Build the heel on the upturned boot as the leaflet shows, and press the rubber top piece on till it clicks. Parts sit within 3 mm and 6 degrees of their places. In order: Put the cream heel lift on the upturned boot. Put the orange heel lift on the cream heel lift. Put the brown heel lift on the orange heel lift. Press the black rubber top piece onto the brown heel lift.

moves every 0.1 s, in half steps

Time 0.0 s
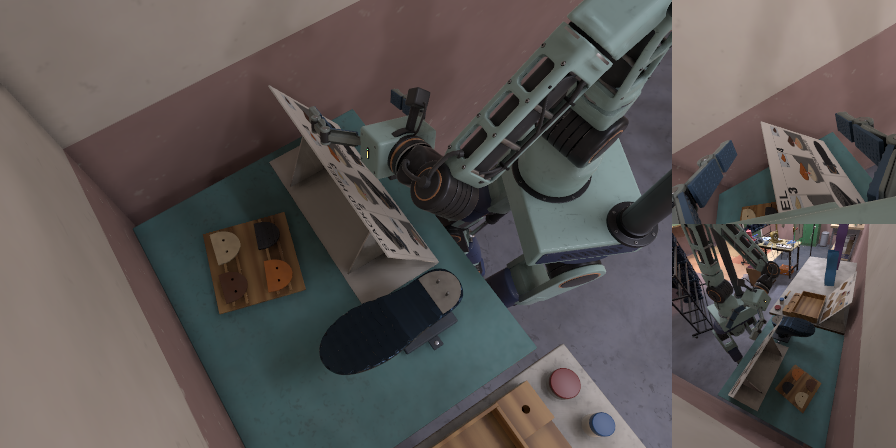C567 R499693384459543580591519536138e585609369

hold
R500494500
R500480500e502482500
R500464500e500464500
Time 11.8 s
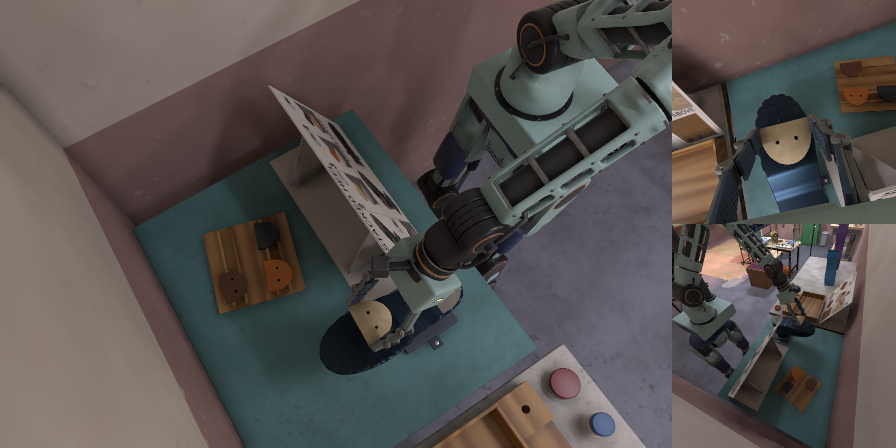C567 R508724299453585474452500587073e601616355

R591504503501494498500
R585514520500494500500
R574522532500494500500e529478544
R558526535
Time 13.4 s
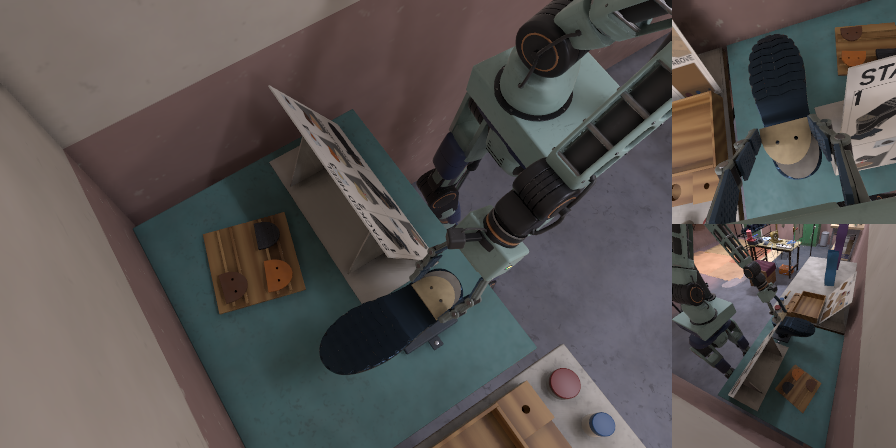C567 R534732314455585472447500585073e613609371

R524504528
R517506520
R510506512
R504504505
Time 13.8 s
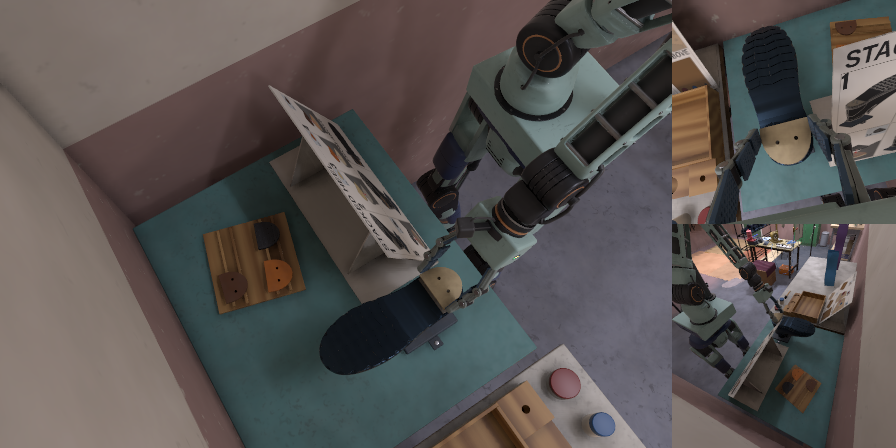C567 R538733318455585472447500585073e616608374

R502502501
hold
hold
hold
R501504498
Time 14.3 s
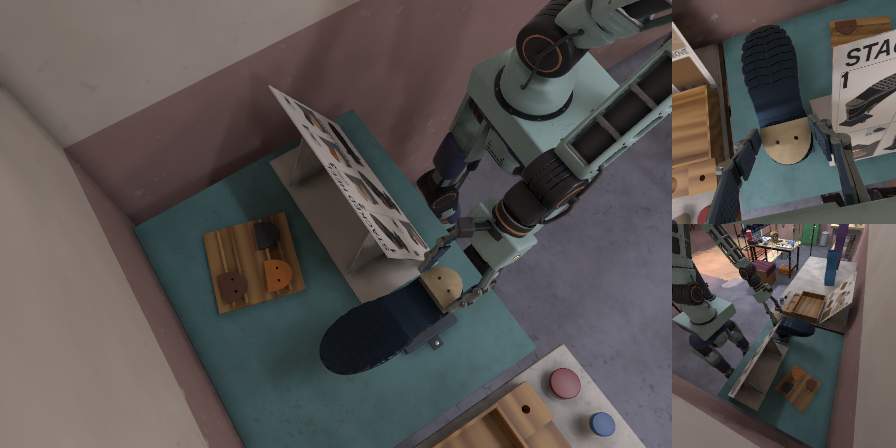C567 R538733318455585472447500585073e616608374

R501508498
R500510500
R500510500
R500500500
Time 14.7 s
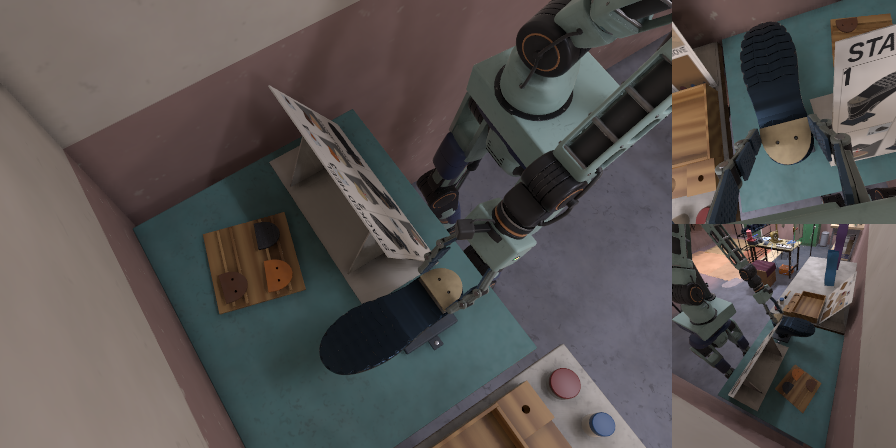C567 R538735318455585472447500585073e614608373

hold
hold
hold
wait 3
R500502500
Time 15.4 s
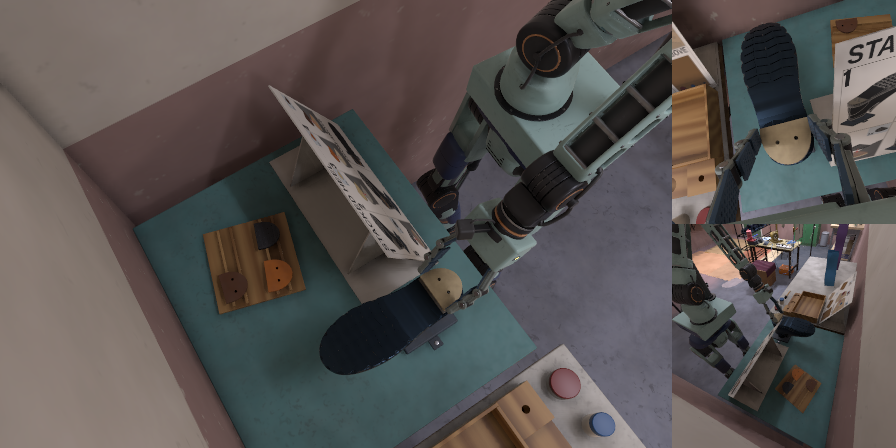C567 R538734318455585472447500585073e615608373

R500504500
R500506500
hold
R500502500
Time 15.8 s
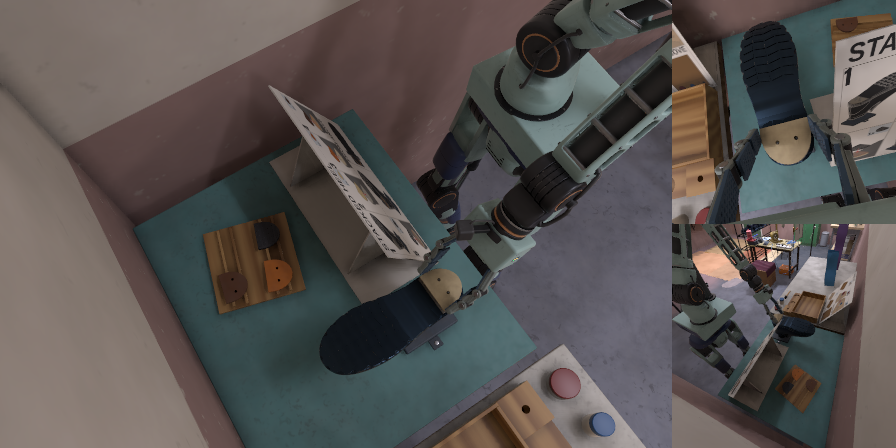C567 R538735318455585472447500585073e614608373

R500504500
R500506500
R500506500
R500504500
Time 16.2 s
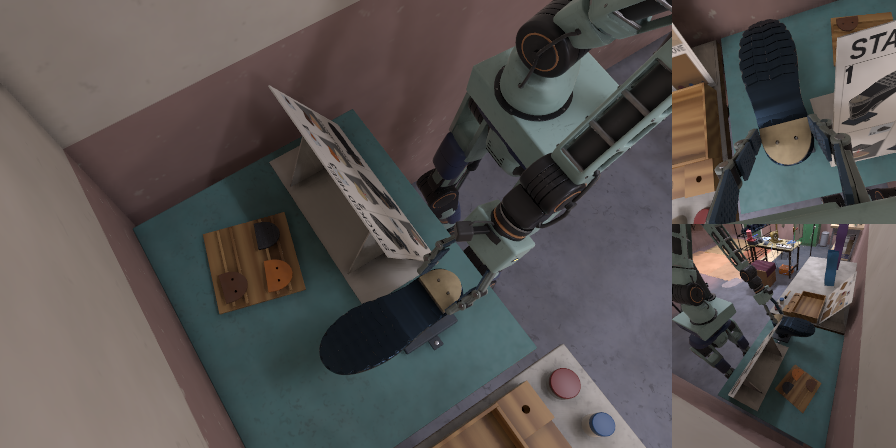C567 R538736318455585472447500585073e613608372

R500504500
R500506500
R500506500
R500506500
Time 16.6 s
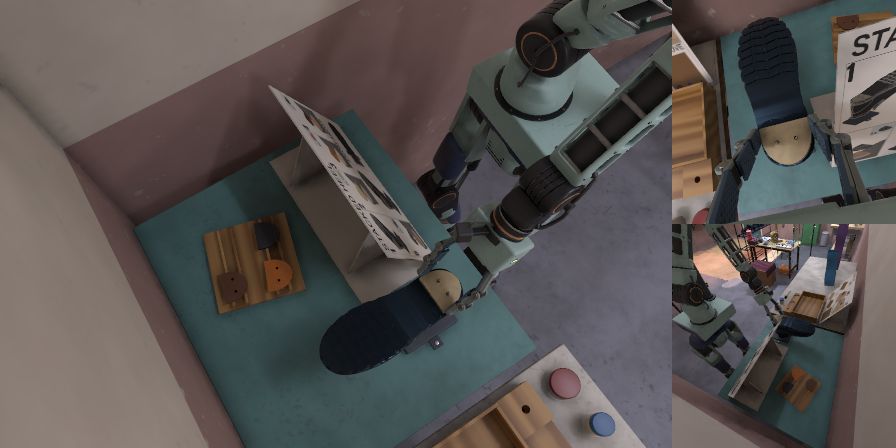C567 R538737318455585472447500585073e612608371

R500506500
R500506500
R500504500
R500504500
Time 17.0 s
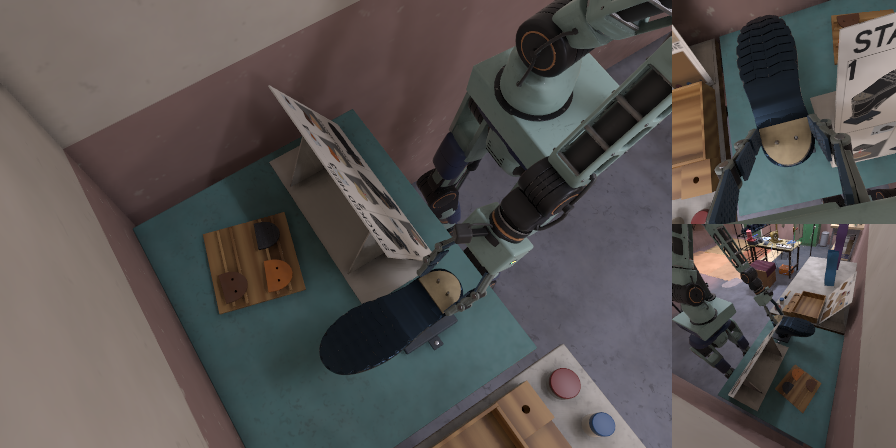C567 R538738318455585472447500585073e610608370

R500506500
R500506500
hold
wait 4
R502504501
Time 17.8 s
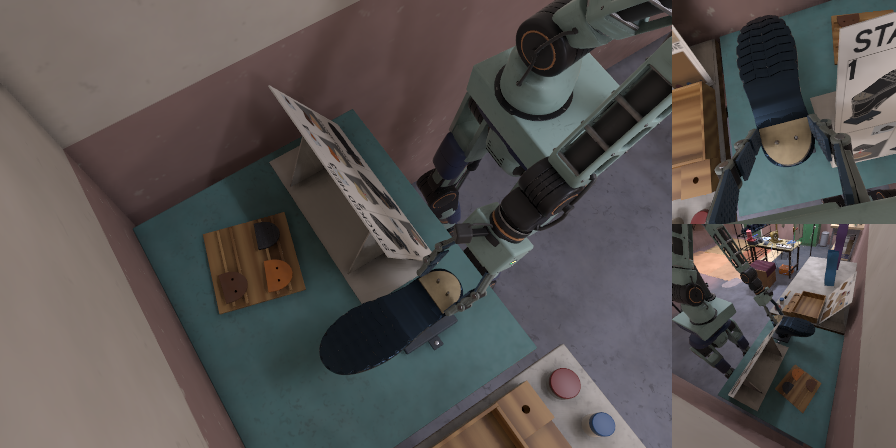C567 R538738318455585472447500585073e610608370

R501504498
hold
hold
R499504497
R497504496
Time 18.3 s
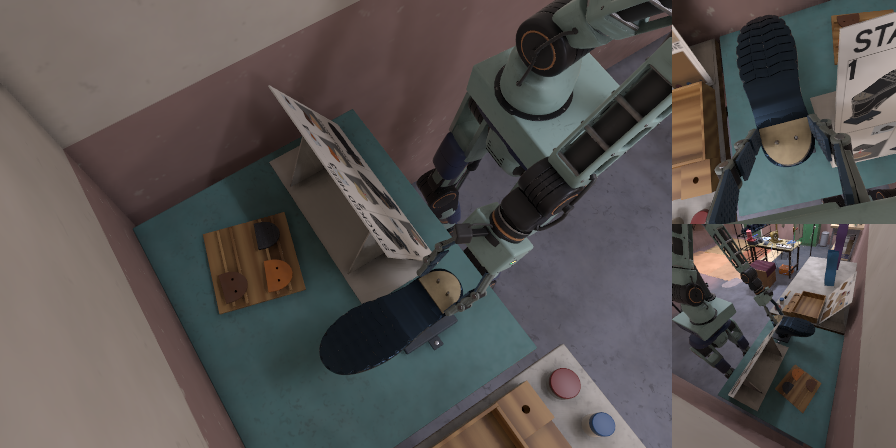C567 R538738318455585472447500585073e610608370

R498506499
R497504501
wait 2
R498504504
hold
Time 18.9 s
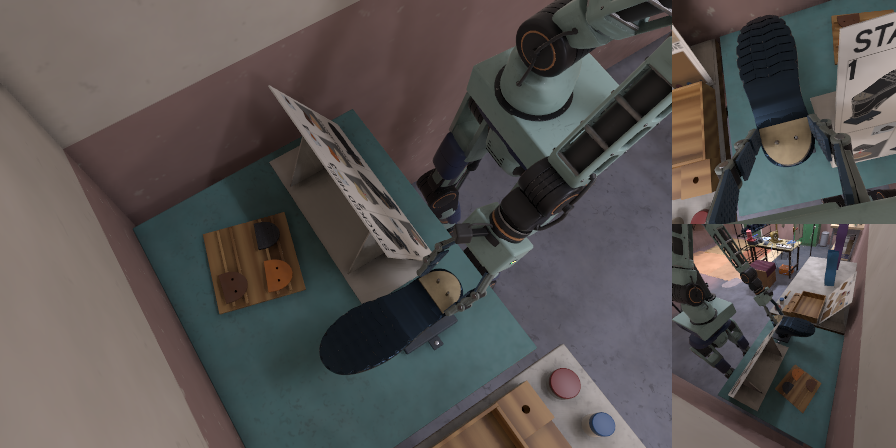C567 R538738318455585472447500585073e610608370

R500506504
R503506504
hold
R503504504
R505504503
hold
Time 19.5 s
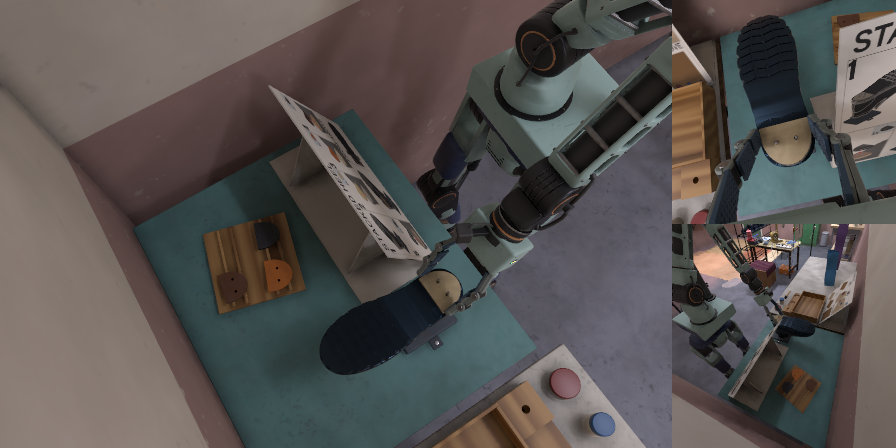C567 R538738318455585472447500585073e610608370

R504506500
R505506498
R505506496
R503506495
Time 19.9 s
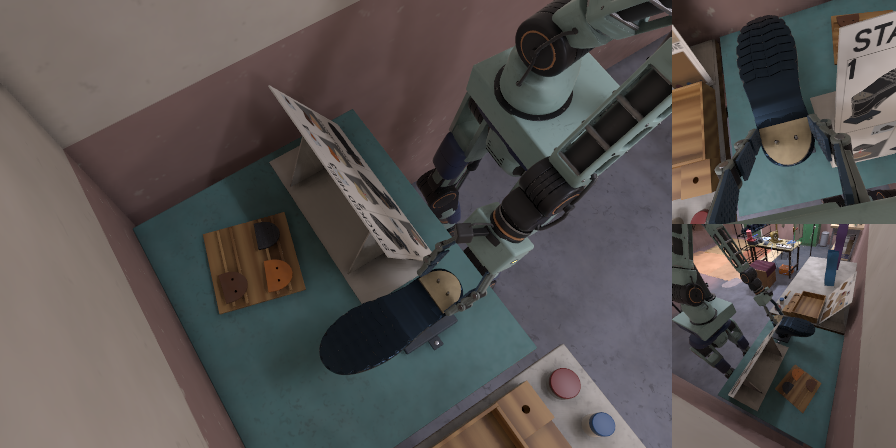C567 R538738318455585472447500585073e610608370

R501506494
R499504493
R500504491
R496504491
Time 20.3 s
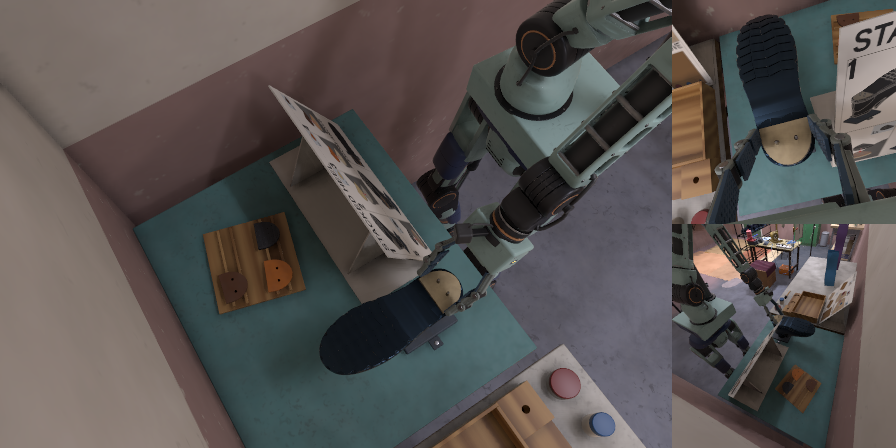C567 R538738318455585472448500585073e610608370

hold
R494504490
R493504492
R492504494
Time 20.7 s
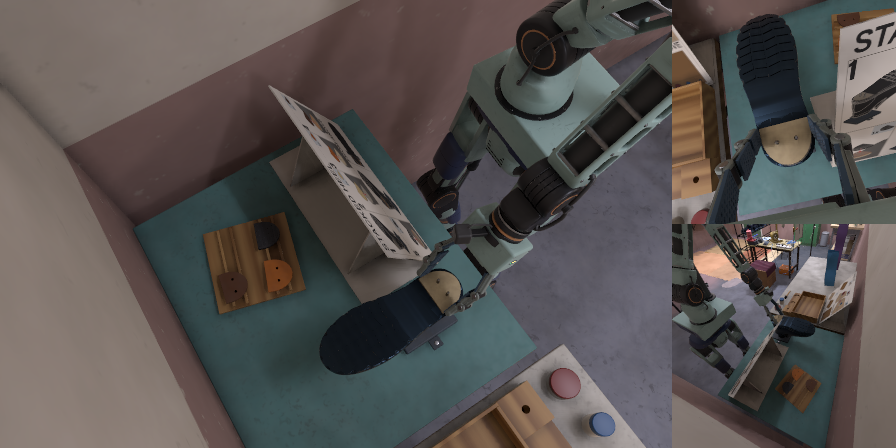C567 R538738318455585472447500585073e610608370

R495504497
R496504500
R499504502
R501504503
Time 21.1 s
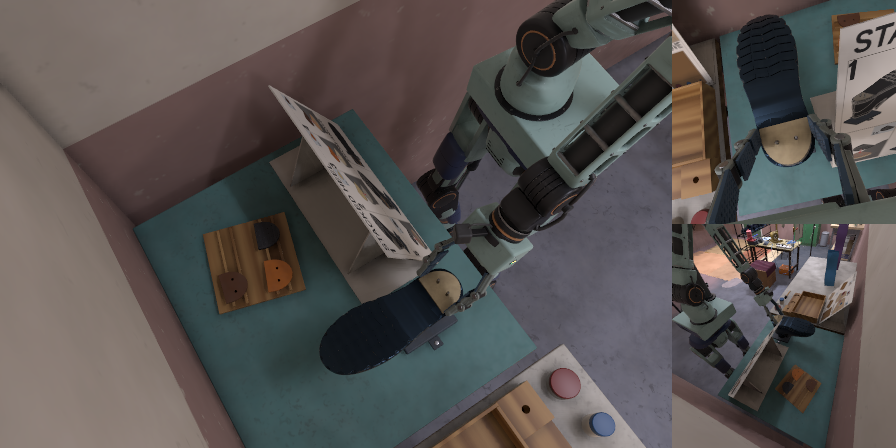C567 R538738318455585472447500585073e610608370

hold
R503504504
hold
R503506504501498498500
hold
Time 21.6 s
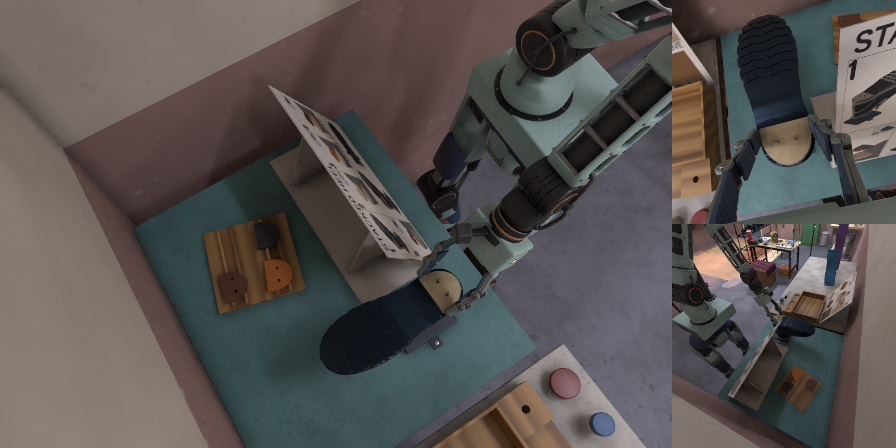C567 R538738318455585472447500585073e609608370

R502506505
R503506508
R504504509
R504506509
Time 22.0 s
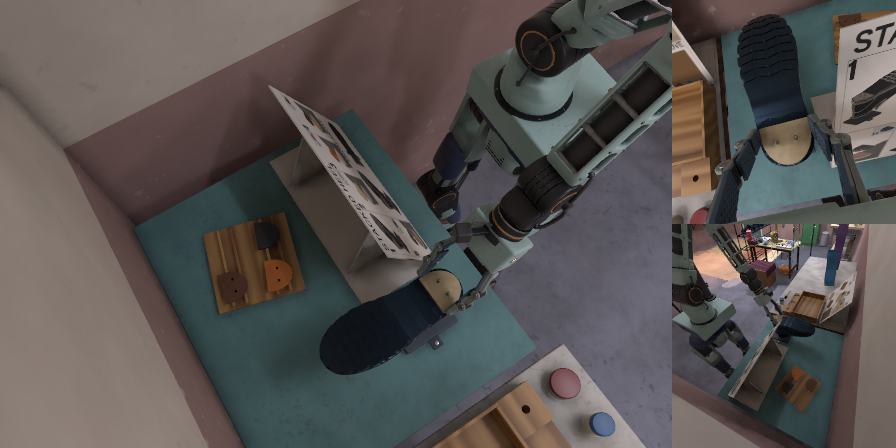C567 R538738318455585471446500584073e608607371

R506506510
R508506511
R510506512
R512508511
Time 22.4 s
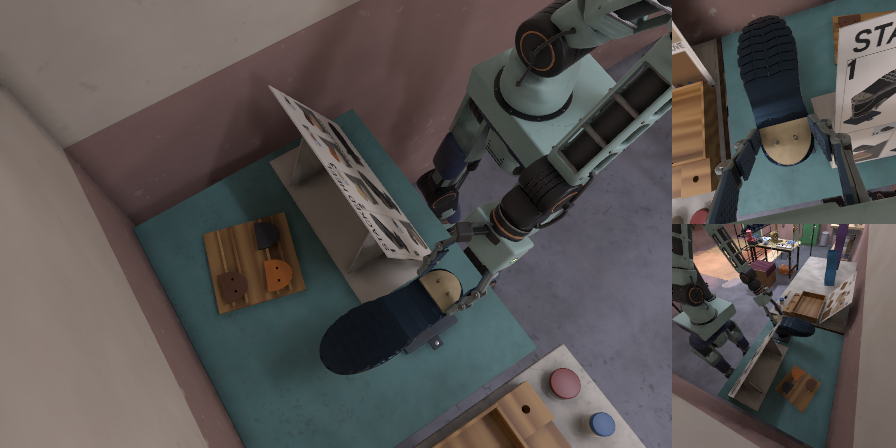C567 R538738318455584471447500585073e608607371

R511508510501500498500
R502498501500500500500
hold
hold
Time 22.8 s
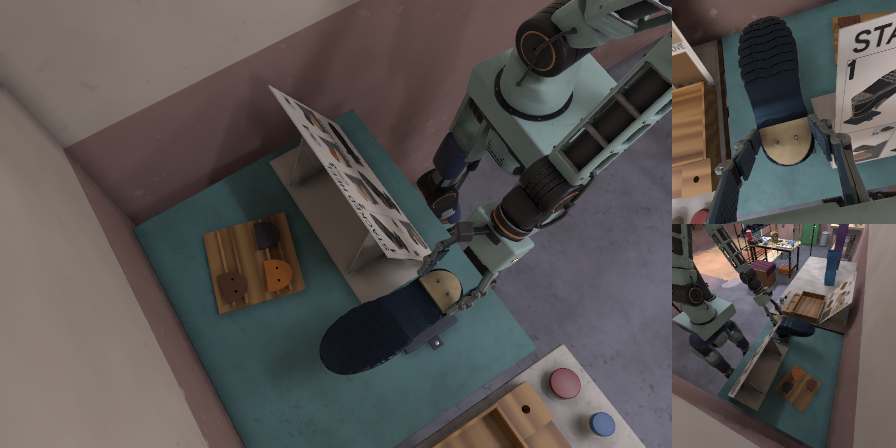C567 R538738318454584471447500585073e609607371

hold
hold
R501500503500500500518
hold
hold
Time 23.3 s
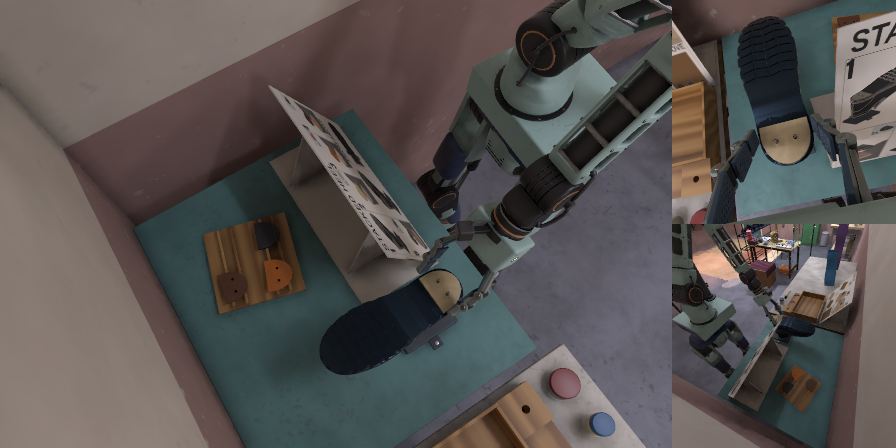C567 R538738318454584471447500585087e609607371

hold
R501496498
R499486497501498498500
R497476496502496496500
